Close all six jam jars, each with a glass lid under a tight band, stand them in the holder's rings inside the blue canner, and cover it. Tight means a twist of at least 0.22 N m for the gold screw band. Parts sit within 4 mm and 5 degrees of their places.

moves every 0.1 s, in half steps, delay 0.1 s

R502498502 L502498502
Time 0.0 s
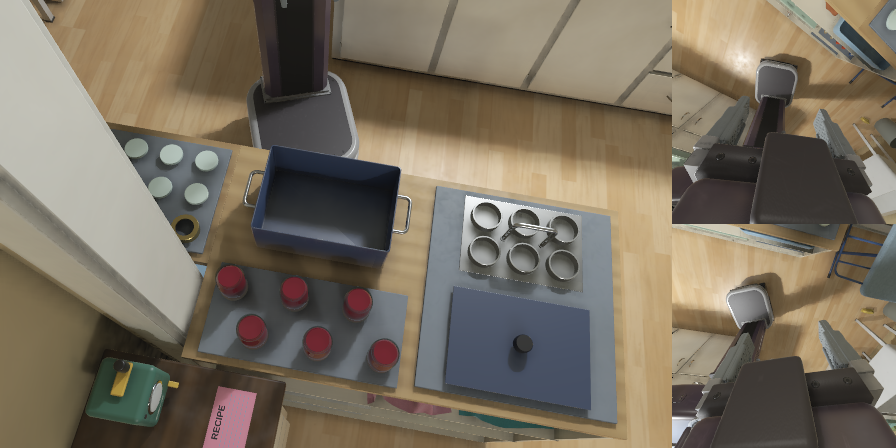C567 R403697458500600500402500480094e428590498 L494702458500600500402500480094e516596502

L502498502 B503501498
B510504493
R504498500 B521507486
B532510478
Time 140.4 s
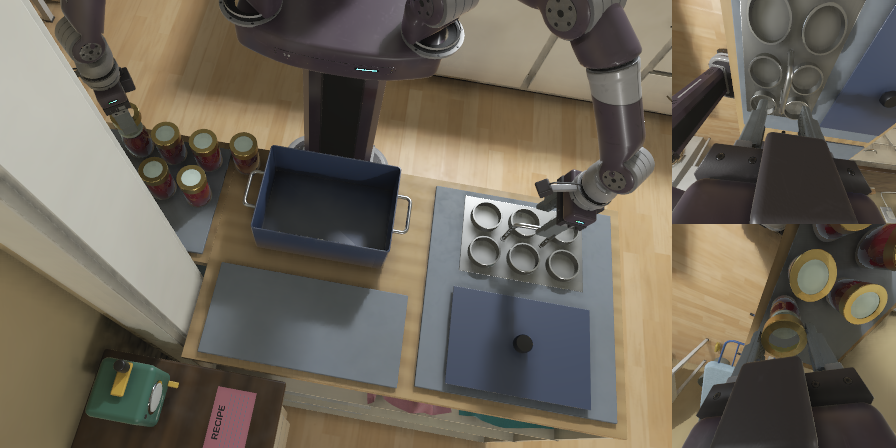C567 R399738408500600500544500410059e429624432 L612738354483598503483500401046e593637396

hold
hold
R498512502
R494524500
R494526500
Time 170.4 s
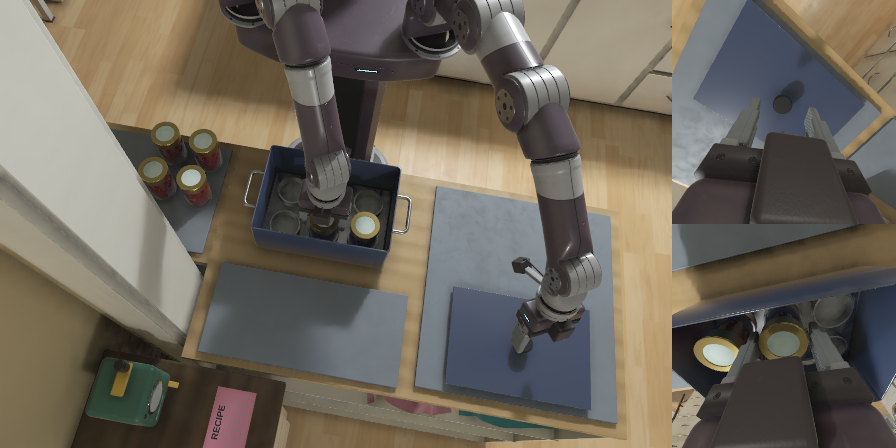C567 R504750357500600500402500517068e488642400 L603747297508596474405500470065e581663372

R486416501500502500500
R446438498500514500500
R404468492500528500500
R382494492502534500500
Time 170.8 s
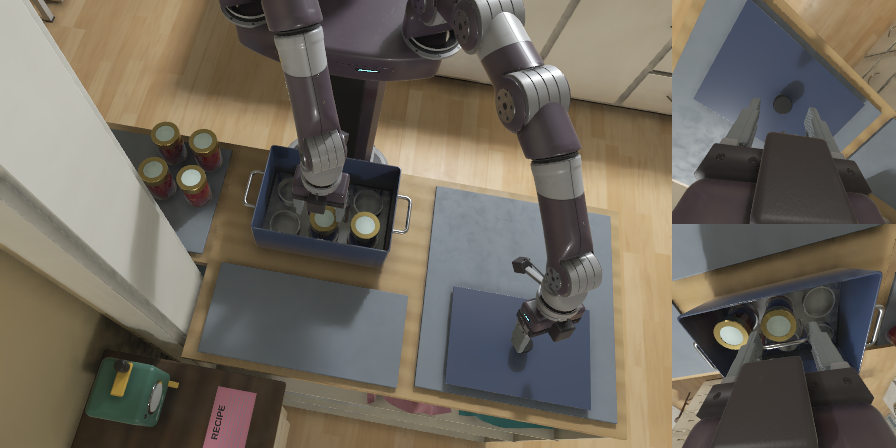C567 R499736357500600499402500522068e483633405 L604747297508596474405500470065e581663372

R378504496502536500503
R379508510500536502500
R383508526500536502500
R388508543500536502500
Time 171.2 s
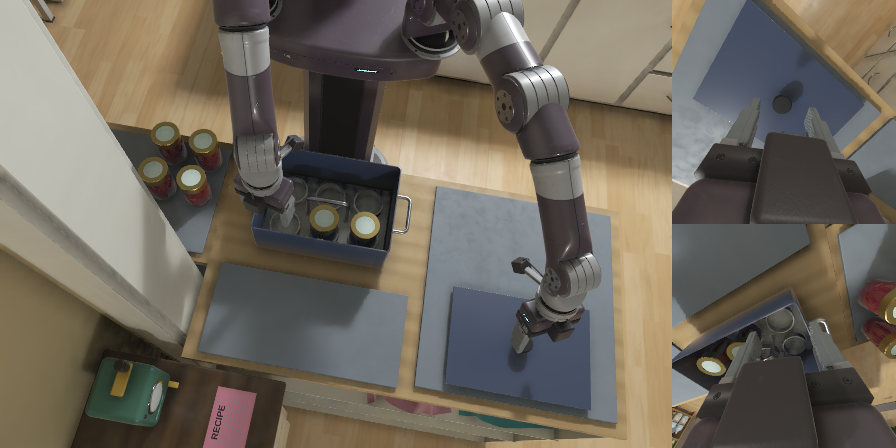C567 R474736356501600500411501546071e470630405 L603747296508596474405500470065e581663372

R389508553500538502500
R393508561500536502500
R403508562502534502500
R417508557502530502500
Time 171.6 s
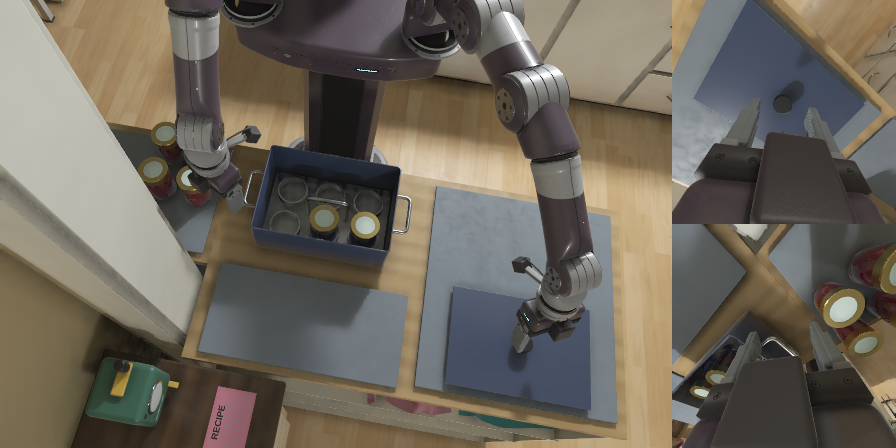C567 R451738366501600499427501568071e457627409 L603747297508596474405500470065e581663372

R434506549502524502500
R455504536500516502500
R470502526500510502500
R485502515
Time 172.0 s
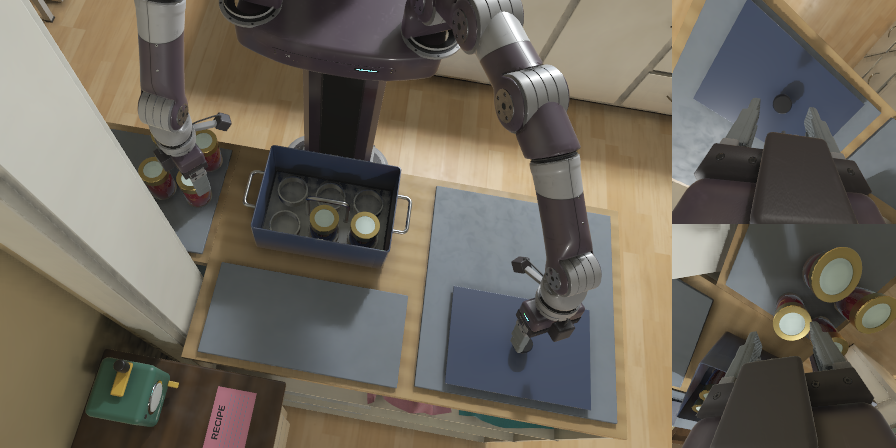C567 R437740376500600500441501580071e449626414 L603747297508596474405500470065e581663372

hold
hold
R498498502
R498502504
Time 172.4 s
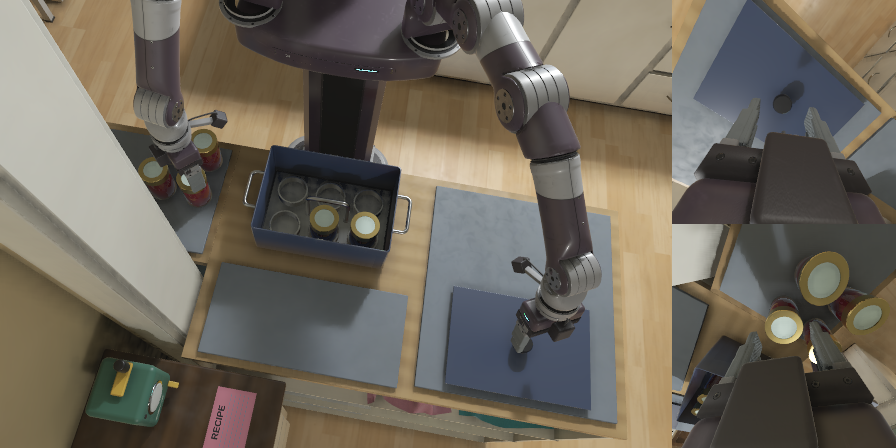C567 R435740378500600500442500581071e448626414 L603747297508596474405500470065e581663372

R500522504
R500544504
R500548504
R500538504
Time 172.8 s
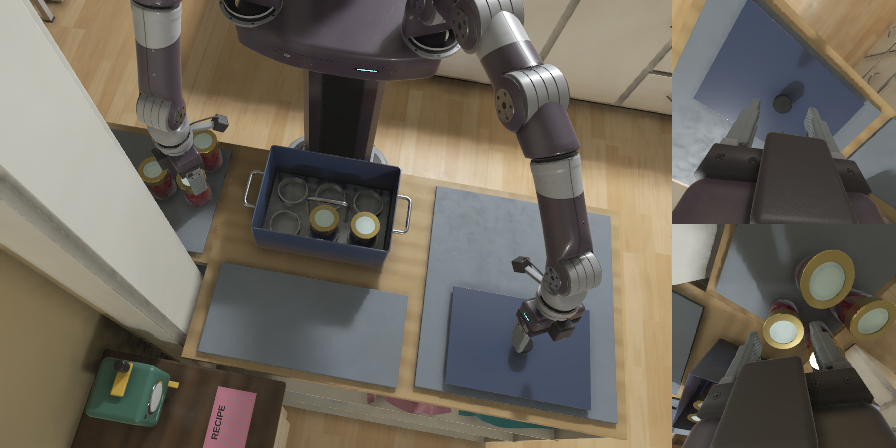C567 R435745378500600500442500581071e447629412 L603747297508596474405500470065e581663372

R500522502
R500510502500500500479
hold
hold
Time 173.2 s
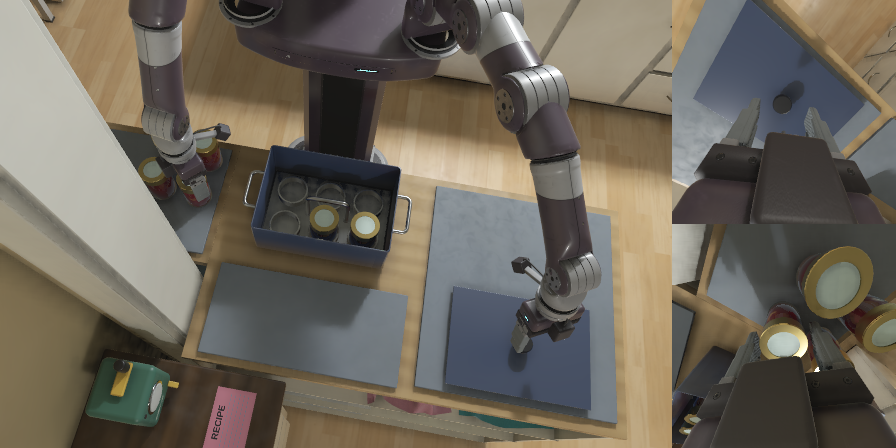C567 R435751378500600500442499582069e446633409 L603747297508596474405500470065e581663372

R498500504
hold
hold
R498496504
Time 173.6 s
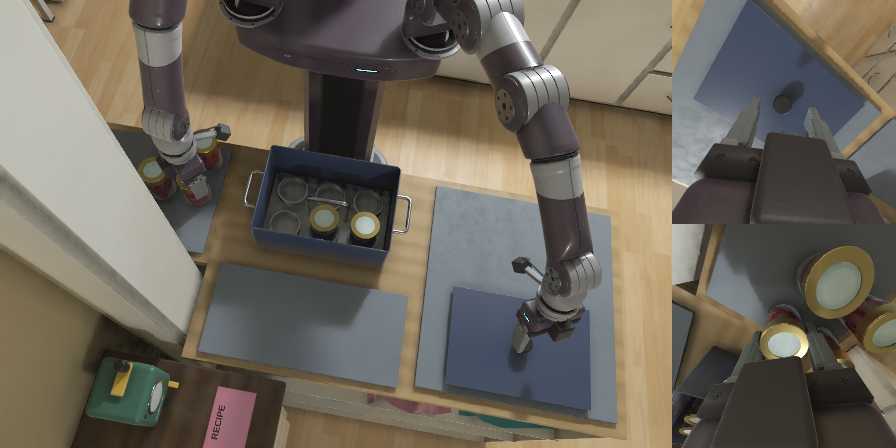C567 R435751378500600500442500581059e446633409 L603747297508596474405500470065e581663372

R498480504
R502458500
R510426497
R523400492
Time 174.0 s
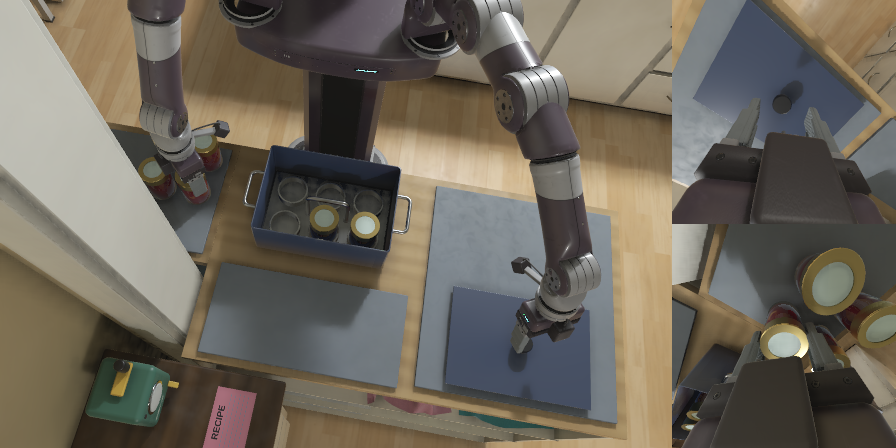C567 R435747378500600501442499582059e447630411 L603747296508596474405500470065e581663372

R548398484
R572410474
R595434466
R610458459
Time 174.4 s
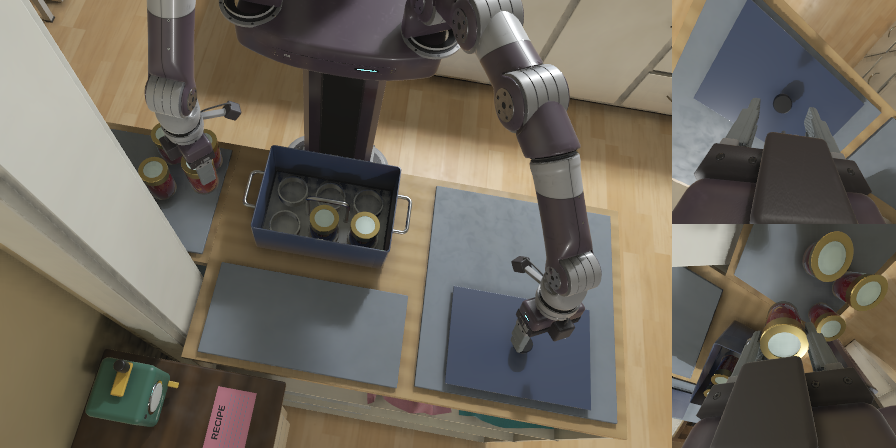C567 R445727375499600501442499582059e456619420 L603747297508596474405500470065e581663372

R616478457498500498500
R614490461
R601494468
R582496475
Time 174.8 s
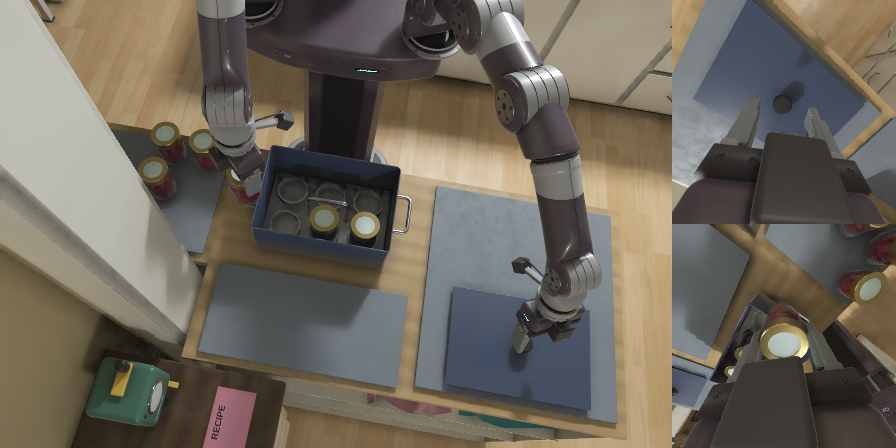C567 R469722366499600501442499582059e467619417 L603747296508596474405500470065e581663372

R556498483
R535496489
R516496495
hold
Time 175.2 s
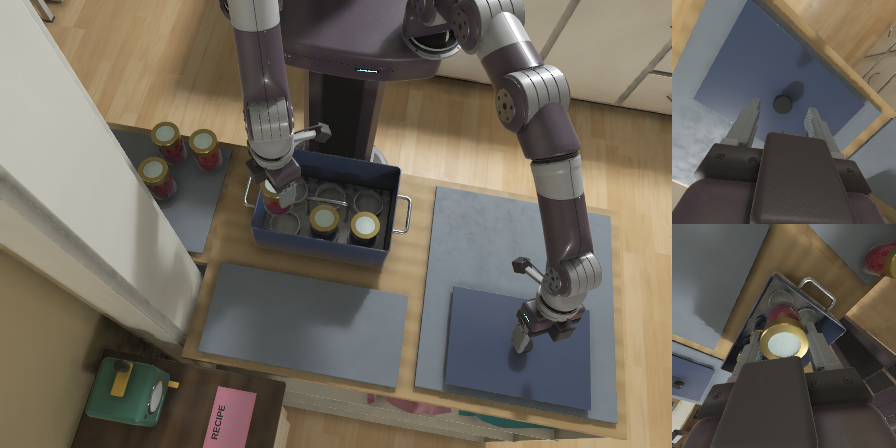C567 R482722361500600500442499582059e473622414 L603747297508596474405500470065e581663373

hold
hold
R498512502
R500532502
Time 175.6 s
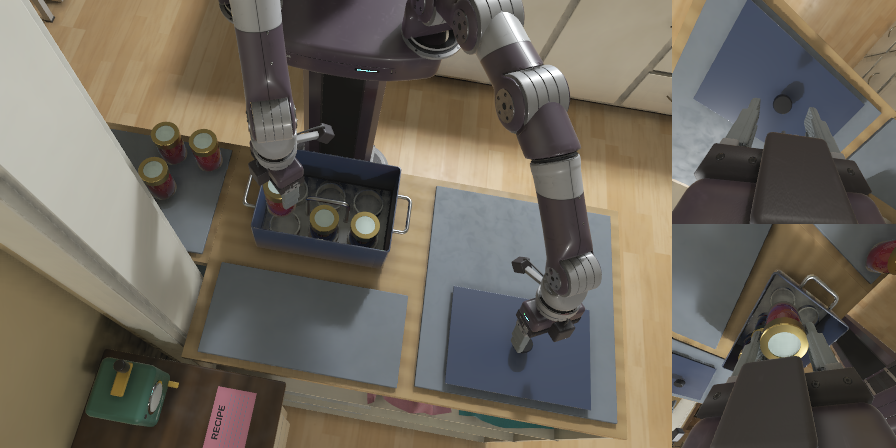C567 R483722360500600500442500582059e473622414 L603747297508596474405500470065e581663373

R500556502
R500570502
R498570504
R498560504
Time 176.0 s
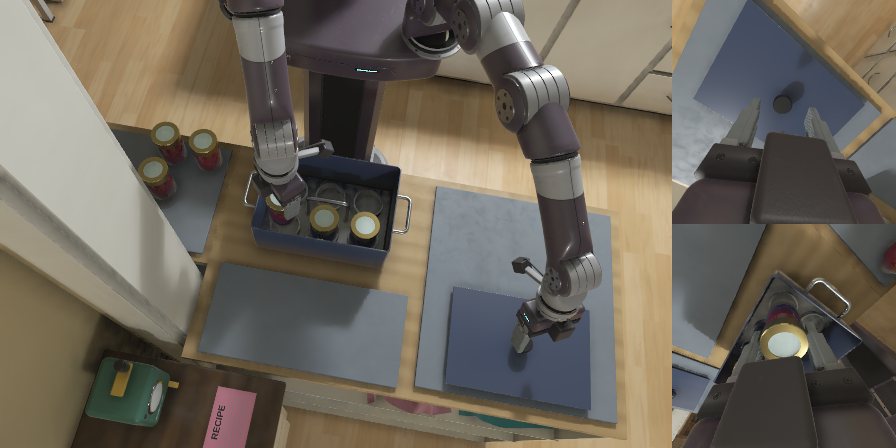C567 R483736360500600501442500582059e474628408 L603747297508596474405500470065e581663372

R498548504
R500536504
R500524504
R498516504
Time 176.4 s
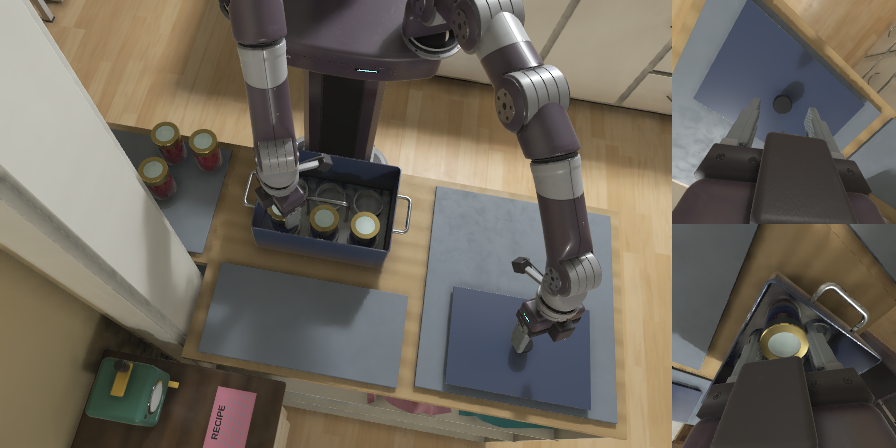C567 R483746360500600500442500582059e475635403 L603747297508596474405500470065e581663373

R498506504
R498500504
hold
hold
R498506502
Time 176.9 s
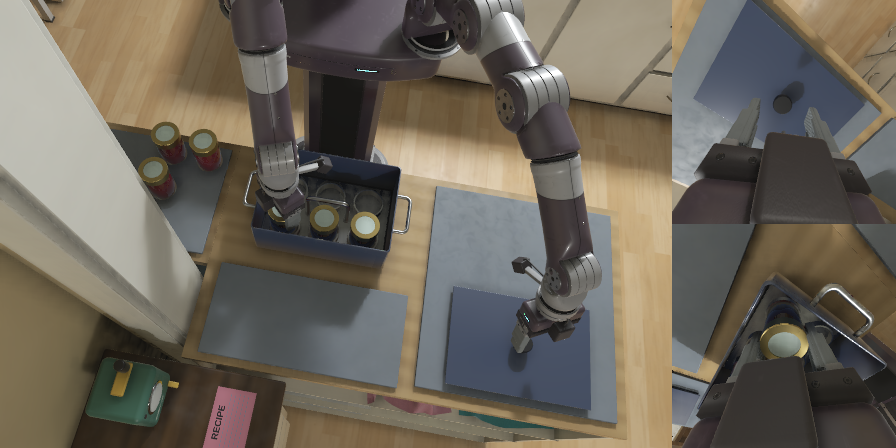C567 R483748360500600500442500582059e476637402 L603747297508596474405500470065e581663373

R498514502
R498514502
R498508502
hold
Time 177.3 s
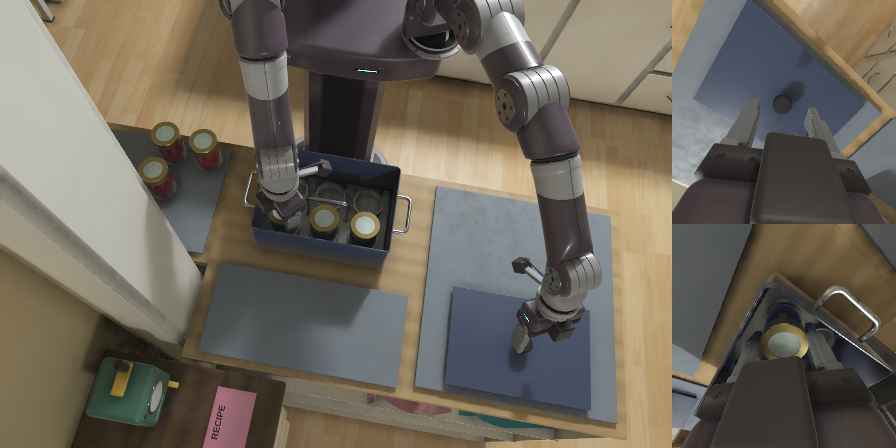C567 R483751360500600500442500582059e476638401 L603747297508596474405500470065e581663373

R498504504500500500510
hold
hold
hold
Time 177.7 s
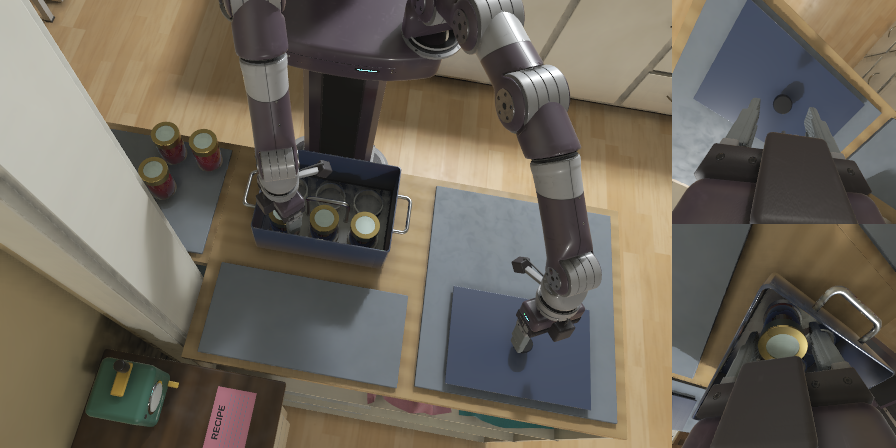C567 R483752360500600501442499582069e476639400 L603747297508596474405500470065e581663372

R500494504
R500480504
R498462502
R496434502
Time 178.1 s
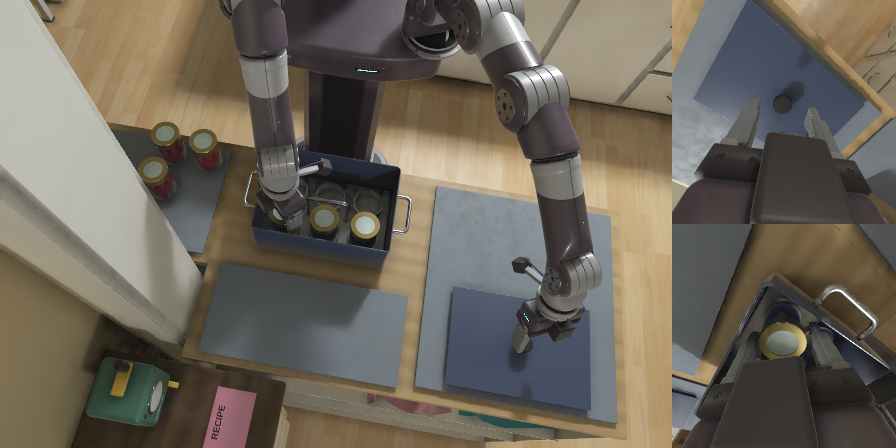C567 R483749360500600501442499582069e476638401 L603747297508596474405500470065e581663372

R486416505500492500500
R447436516500464500500
R405470526500436500500
R386494539500420500500
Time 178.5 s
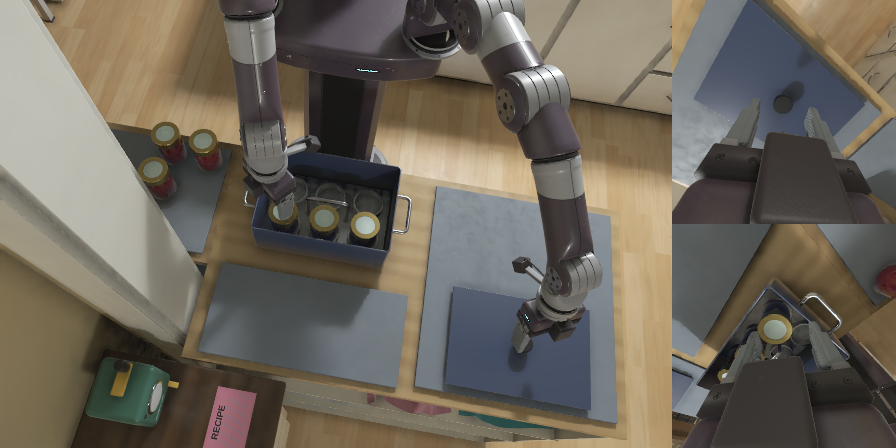C567 R476736362500600500428500570069e472628408 L604747297508596474405500470065e581663372

R389506551502416500503
R400510568502414502500
R415512583500414502500
R428510594500416502500
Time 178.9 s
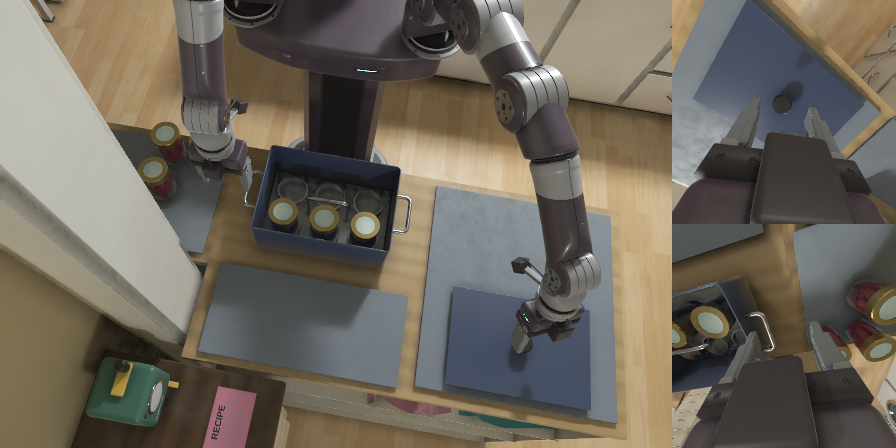C567 R454737374501600499401501515072e460624413 L603747296508596474405500470065e581663372

R437510601502418502500
R452508590502432502500
R464506573502448502500
R476504552502462502500
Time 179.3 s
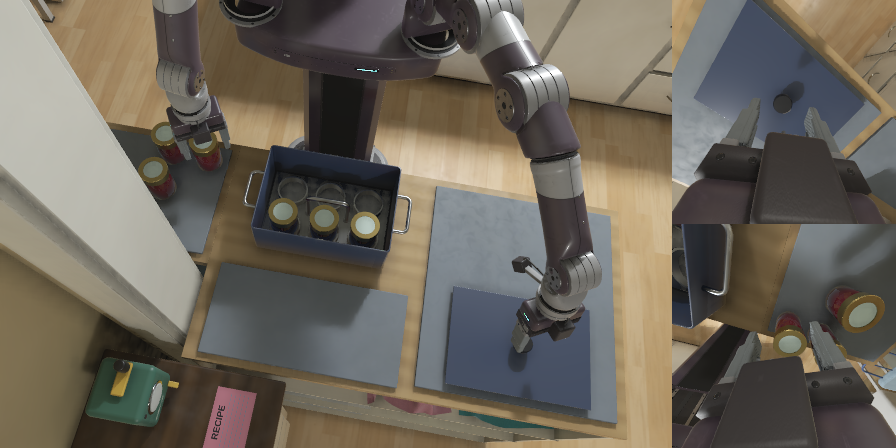C567 R442739394501600499408500461072e452621422 L603747297508596474405500470065e581663372

R485504537502474502500
R492502521
R495500508500496500500
hold
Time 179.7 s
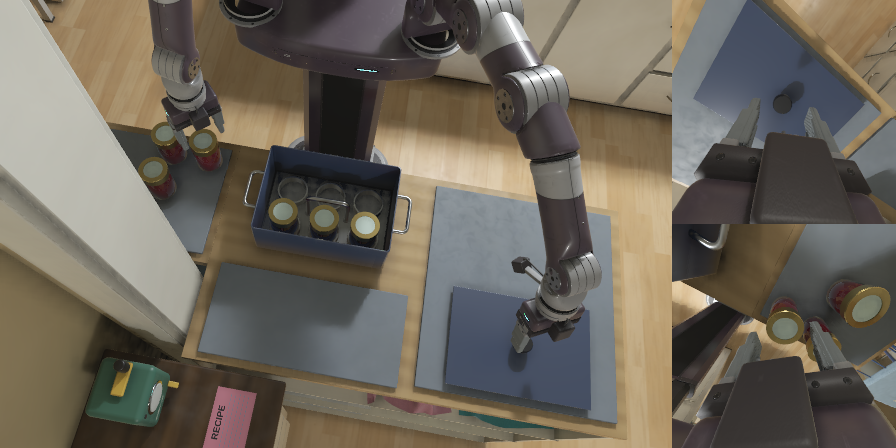C567 R439740400500600500416500446072e450620426 L603747297508596474405500470065e581663372

hold
R498506504
R498516504
R496528504
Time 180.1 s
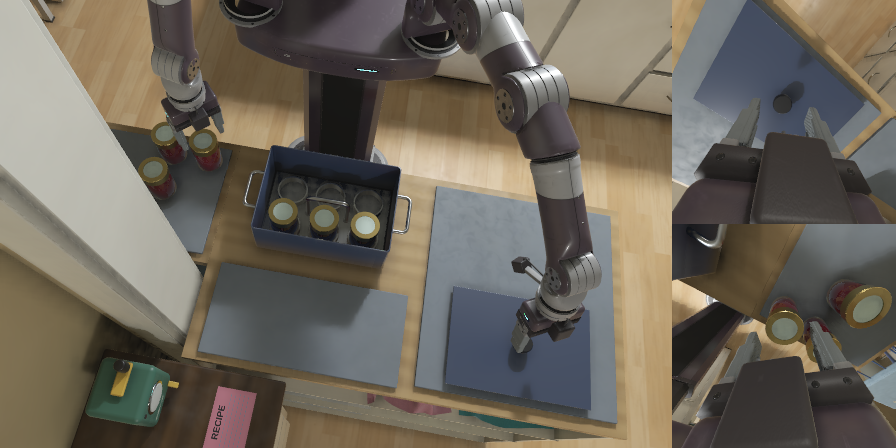C567 R439741400500600500416500446072e450620425 L603747297508596474405500470065e581663372

R496534504
R498536504
R498534504
R498524504
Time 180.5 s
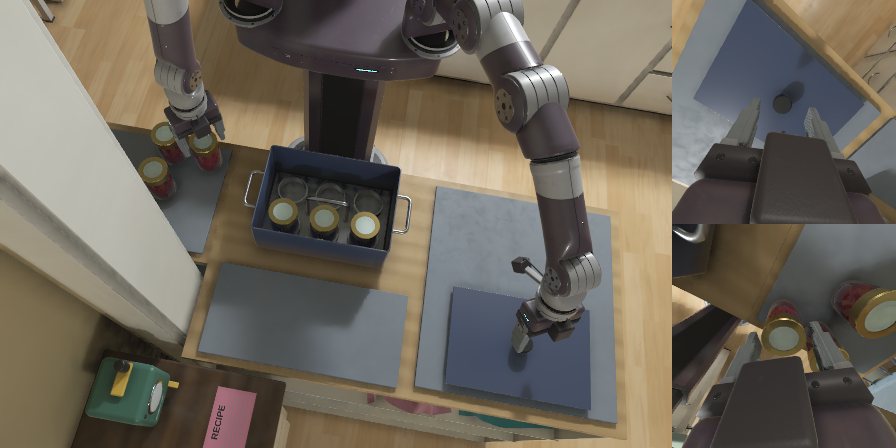C567 R439749400500600500416500446072e447625420 L603747297508596474405500470065e581663372

R500512504500500500478
hold
hold
hold
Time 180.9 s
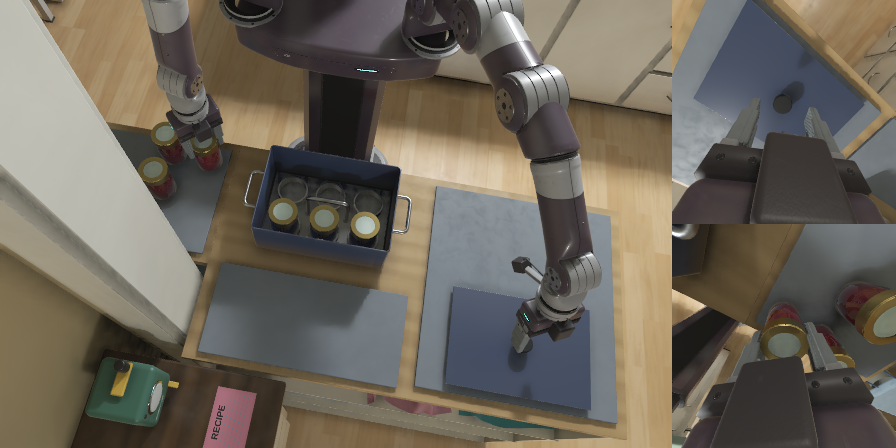C567 R439752400500600500416500446059e446628418 L603747297508596474405500470065e581663372

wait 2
R498496502
R498480502
R500456500
R510422501500504500500
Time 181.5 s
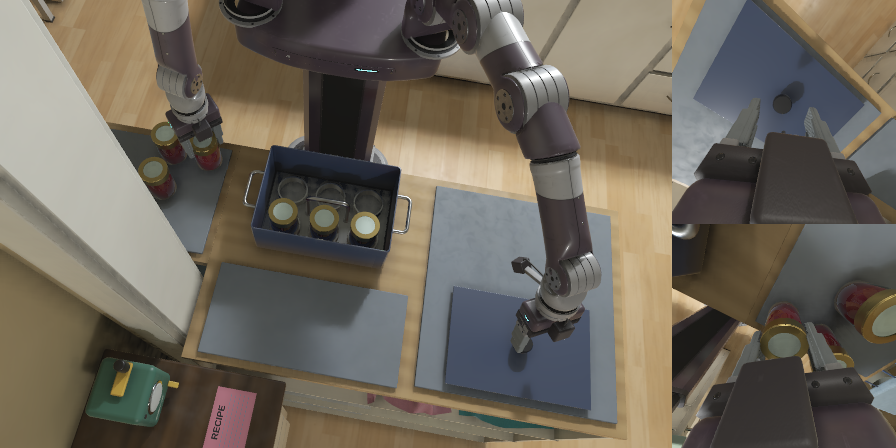C567 R438750400500600500416500446058e447627419 L603747297508596474405500470065e581663372

R524396502500506500500
R554390504500510500500
R580404505500516500500
R606436505500522498500e552464549 Le500506498
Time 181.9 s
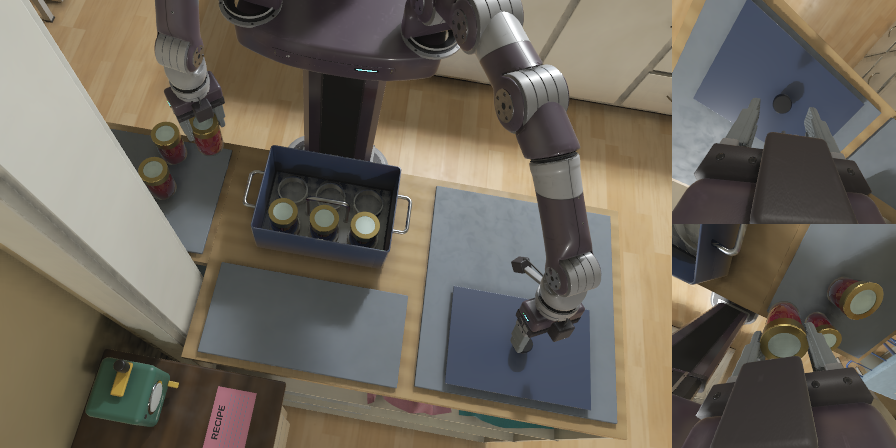C567 R444731400499600500413500450058e456614433 L603747297508596474405500470065e581663372

R622466502500526498500
R629484495500528498500
R631494489500530496500
R628498479498530496500
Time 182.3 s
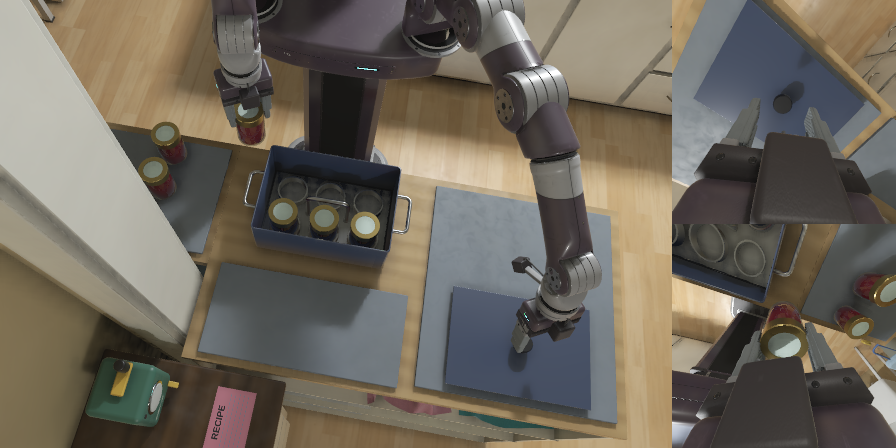C567 R470722400498600500405498467058e467609440 L603747297508596474405500470065e581663372

R625498468498530496500
R622498458500528496500
R623498450500530496500
R619500444498530496500
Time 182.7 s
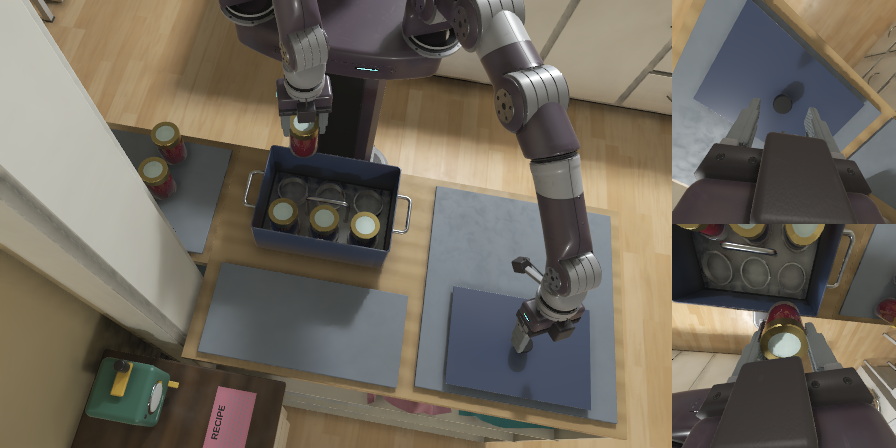C567 R496722393499600500401499489058e478612433 L603747297508596474405500470065e581663372

R613500443498528498500
R597498448498524498500
R578498456498518498500
R555498468498514498500
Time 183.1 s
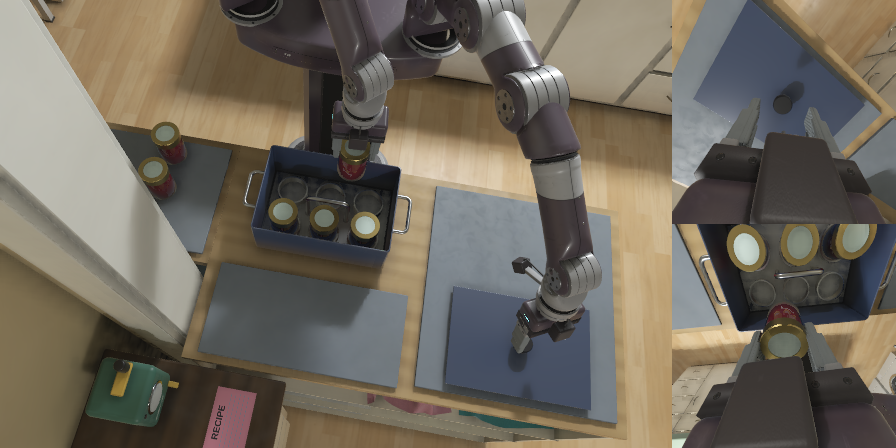C567 R520722380499600501400499510058e491620423 L604747296508596474405500470065e581663373

R536496479498510498500
R517496489
hold
hold
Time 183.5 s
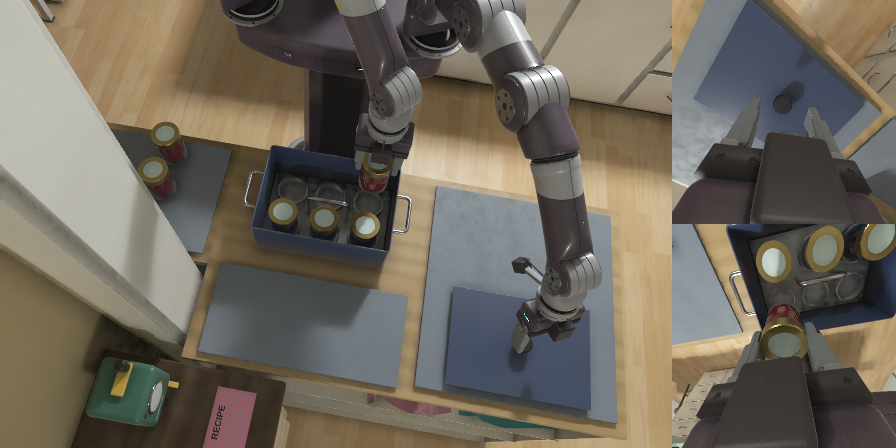C567 R529722374500600500401499517058e496624419 L603747297508596474405500470065e580663373

hold
R500512504
R500532504
R500556502
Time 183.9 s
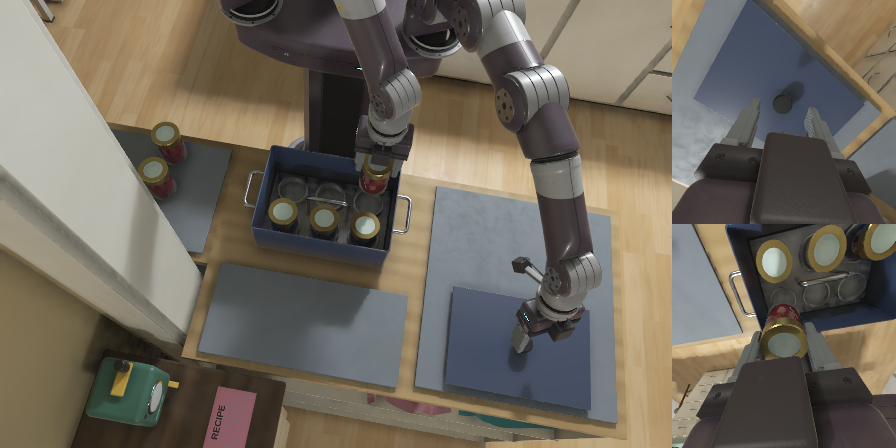C567 R529724374500600501401500517058e496625418 L603747297508596474405500470065e581663373

R498572502
R498572502
R498560502
R498546504
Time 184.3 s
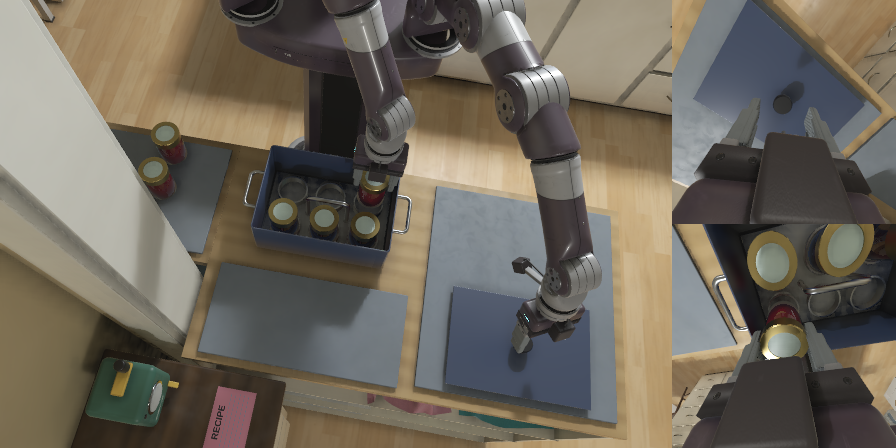C567 R529740374500600501401499517058e500633413 L603747296508596474405500470065e581663373

R498534506
R498526506
R498516502
R498506502
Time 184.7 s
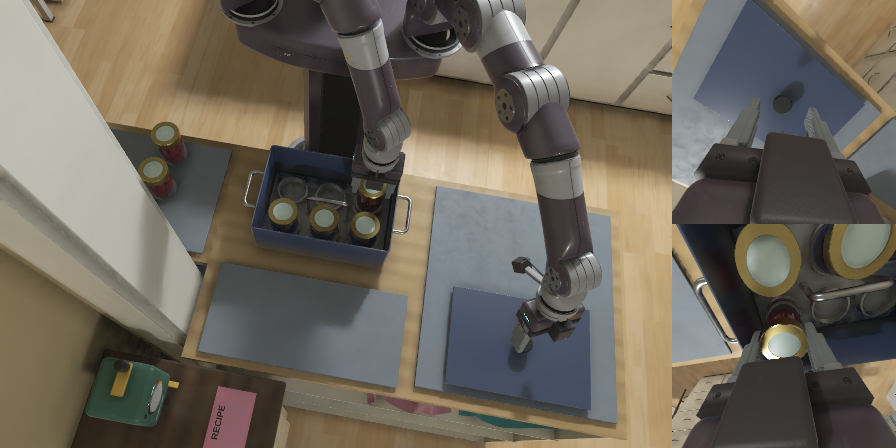C567 R529748374500600500401500517058e502638411 L603747297508596474405500470065e581663373

hold
hold
hold
R498506502
R498516502
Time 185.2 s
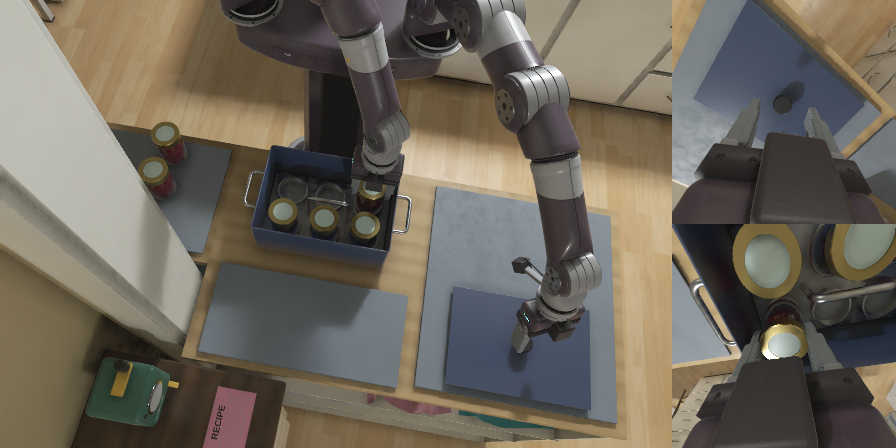C567 R529749374500600500401500517058e503639410 L603747297508596474405500470065e581663373

R498514502
R498506502
R498504504
R498506504500502500510
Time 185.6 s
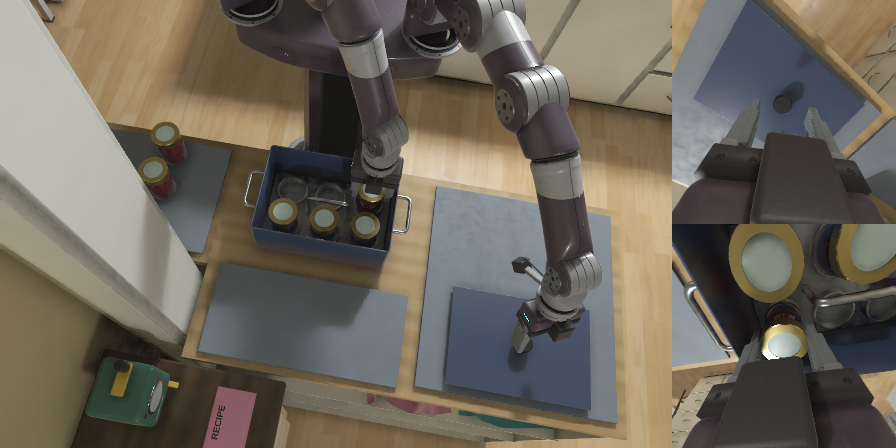C567 R529751374500600500401500517058e503641409 L603747297508596474405500470065e581663373

hold
R498504504
hold
R498494504
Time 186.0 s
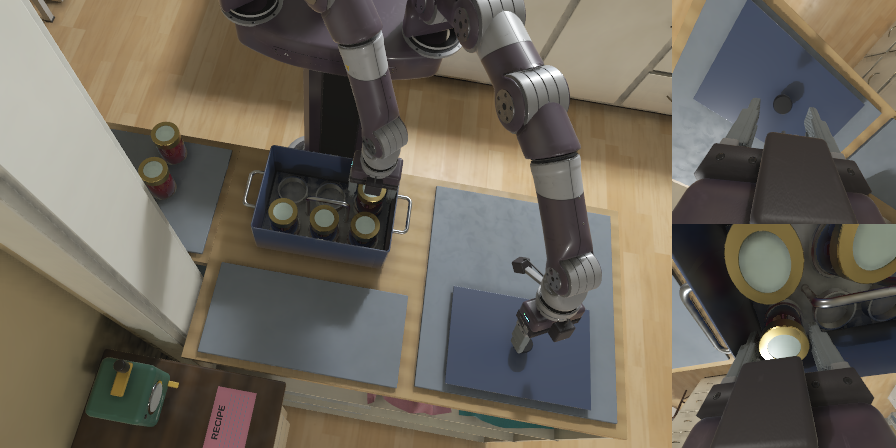C567 R529752374500600501402500518068e503642409 L604747296508596474405500470065e581663373

R498478504
R496456502
R486430499
R468416495
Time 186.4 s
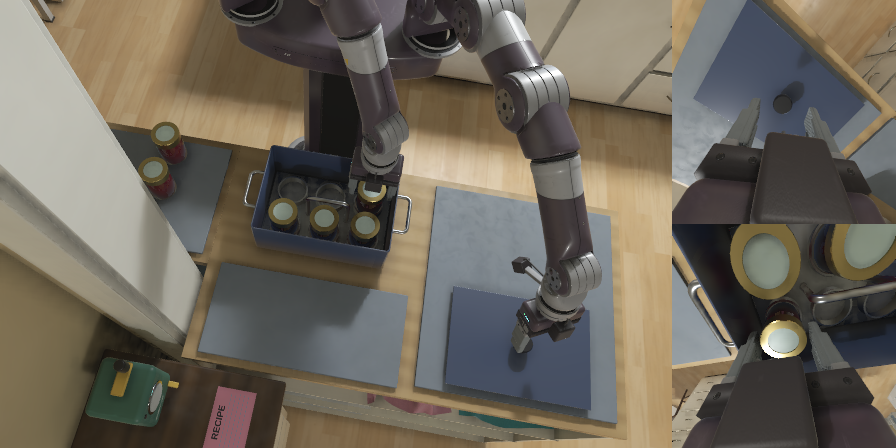C567 R529748374500600500402500518068e502638410 L603747297508596474405500470065e581663373

R429440488
R389472479
R370494475
R367502477
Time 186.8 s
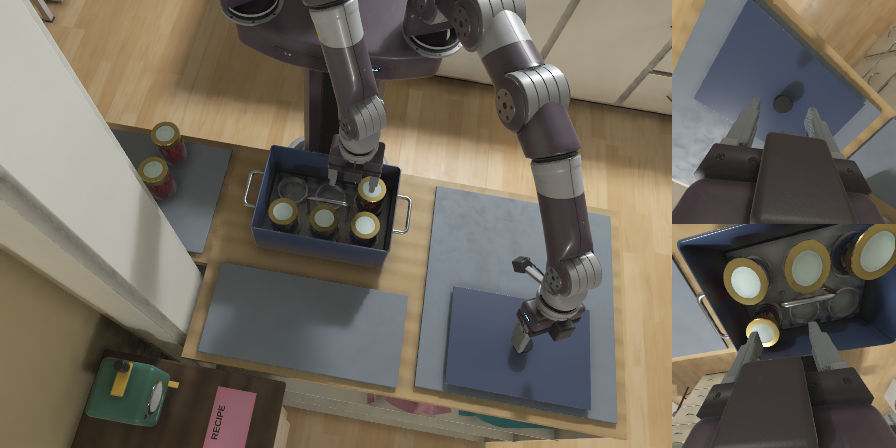C567 R515736371501600500402501518068e491628413 L603747297508596474405500470065e580663373

R365506483
R366506491500500502503
R363506501
R367504509
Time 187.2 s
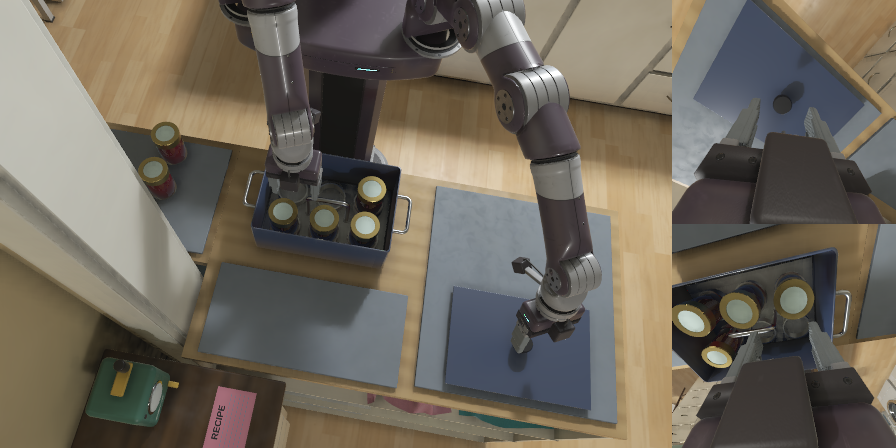C567 R486737367501600500402501517071e476626410 L603747297508596474405500470065e581663373

R364506517
R366506521
R367506525
R367506531
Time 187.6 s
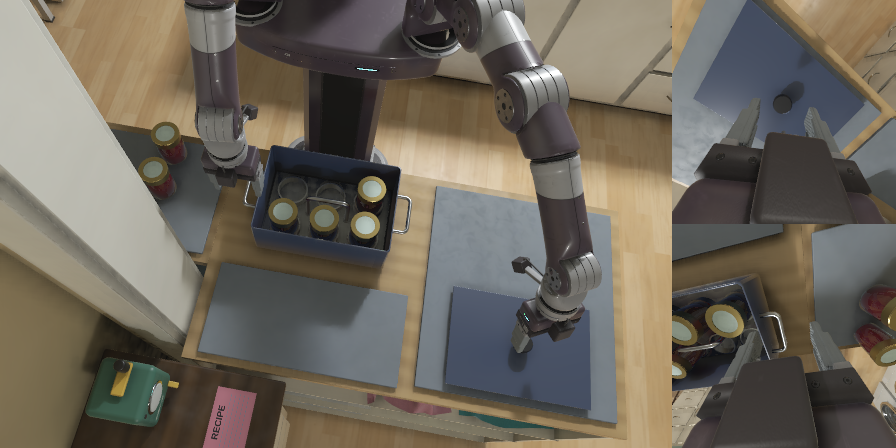C567 R458738370501600500402501517071e461625411 L603747297508596474405500470065e581663373

R369506535
R375506536
R389506533
R411504529
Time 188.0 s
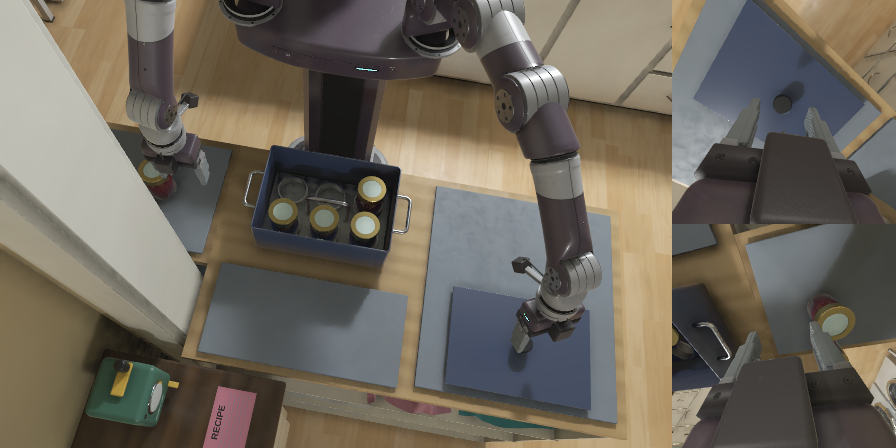C567 R431739377501600500402501517071e445626414 L603747297508596474405500470065e581663373

R436502523
R456502516
R477502510
hold
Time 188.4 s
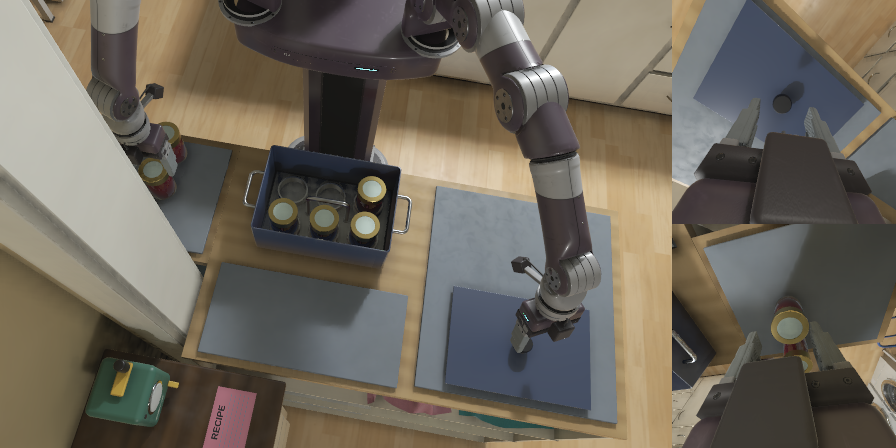C567 R416740381501600500402501517071e437627416 L603747297508596474405500470065e581663373

hold
hold
hold
R500522504
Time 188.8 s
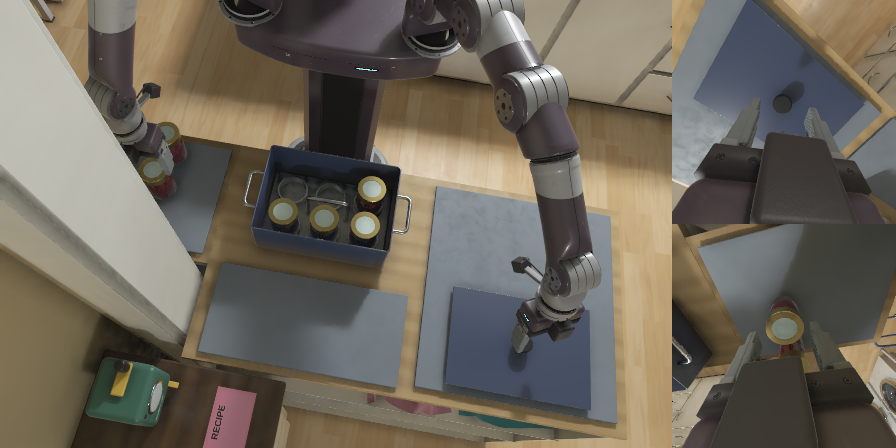C567 R415740382500600500402500518071e437628416 L603747297508596474405500470065e581663373

R500544506
R498548506
R498538504
R500524504
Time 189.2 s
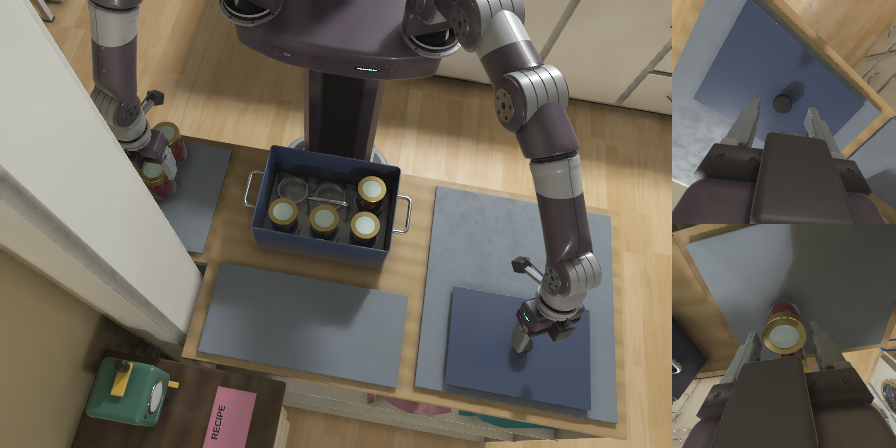C567 R415748382500600501402500518071e434632413 L603747297508596474405500470065e581663373

R502510504498500500479
hold
R500498502
hold
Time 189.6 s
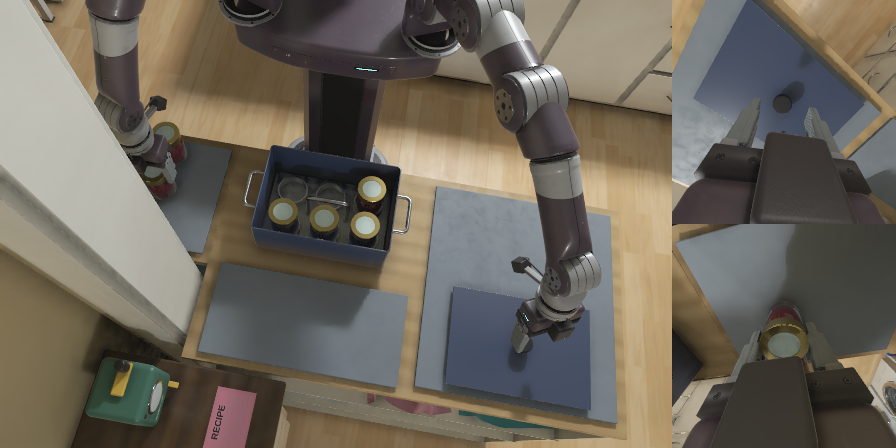C567 R415751382500600500402500518059e433635412 L603747297508596474405500470065e581663373

hold
hold
R500494502
R500478502
R502454502
